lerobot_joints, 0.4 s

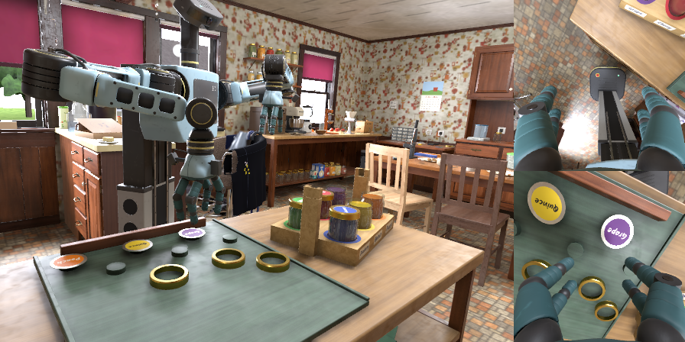R joints 82 111 -95 138 -98 79 131, 277 -389 98, 1 1 -100, 23 97 1, 68, tips 19 -42 131, 19 43 131, -19 42 131, -19 -42 131. L joints 104 43 -81 129 -70 98 -2, 319 102 259, 0 0 -100, 0 -100 0, 112, tips 19 66 131, 19 -66 131, -19 -66 131, -19 66 131. Torso joints 742. Base. Camera 587 -1066 340, -25 95 -19, 96 27 5
{"right_j1.pos": 82.2, "right_j2.pos": 111.5, "right_j3.pos": -95.3, "right_j4.pos": 138.4, "right_j5.pos": -97.5, "right_j6.pos": 79.0, "right_j7.pos": 130.6, "right_grip.pos": 61, "right_thumb_x.pos": 18.8, "right_thumb_y.pos": -41.9, "right_thumb_z.pos": 130.7, "right_index_x.pos": 18.6, "right_index_y.pos": 42.5, "right_index_z.pos": 130.9, "right_middle_x.pos": -18.6, "right_middle_y.pos": 42.1, "right_middle_z.pos": 131.0, "right_ring_x.pos": -18.6, "right_ring_y.pos": -41.9, "right_ring_z.pos": 130.9, "left_j1.pos": 104.1, "left_j2.pos": 42.8, "left_j3.pos": -80.7, "left_j4.pos": 128.8, "left_j5.pos": -69.9, "left_j6.pos": 97.9, "left_j7.pos": -1.7, "left_grip.pos": 100, "left_thumb_x.pos": 18.6, "left_thumb_y.pos": 66.1, "left_thumb_z.pos": 131.0, "left_index_x.pos": 18.6, "left_index_y.pos": -66.1, "left_index_z.pos": 131.1, "left_middle_x.pos": -18.6, "left_middle_y.pos": -66.1, "left_middle_z.pos": 131.0, "left_ring_x.pos": -18.6, "left_ring_y.pos": 66.1, "left_ring_z.pos": 131.0, "t1.pos": 741.9, "forward.pos": 0.0, "left.pos": 0.0, "turn_left.pos": 0.0}

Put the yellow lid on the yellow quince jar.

{"right_j1.pos": 77.6, "right_j2.pos": 133.7, "right_j3.pos": -103.6, "right_j4.pos": 140.8, "right_j5.pos": -102.5, "right_j6.pos": 69.1, "right_j7.pos": 109.6, "right_grip.pos": 61, "right_thumb_x.pos": 18.8, "right_thumb_y.pos": -41.7, "right_thumb_z.pos": 130.7, "right_index_x.pos": 18.6, "right_index_y.pos": 43.5, "right_index_z.pos": 130.9, "right_middle_x.pos": -18.6, "right_middle_y.pos": 41.7, "right_middle_z.pos": 131.0, "right_ring_x.pos": -18.6, "right_ring_y.pos": -43.0, "right_ring_z.pos": 130.8, "left_j1.pos": 104.1, "left_j2.pos": 42.8, "left_j3.pos": -80.8, "left_j4.pos": 128.8, "left_j5.pos": -70.0, "left_j6.pos": 97.9, "left_j7.pos": -1.8, "left_grip.pos": 100, "left_thumb_x.pos": 18.6, "left_thumb_y.pos": 66.1, "left_thumb_z.pos": 131.0, "left_index_x.pos": 18.6, "left_index_y.pos": -66.1, "left_index_z.pos": 131.1, "left_middle_x.pos": -18.6, "left_middle_y.pos": -66.1, "left_middle_z.pos": 131.0, "left_ring_x.pos": -18.6, "left_ring_y.pos": 66.1, "left_ring_z.pos": 131.0, "t1.pos": 741.9, "forward.pos": 0.0, "left.pos": 0.0, "turn_left.pos": 0.0}
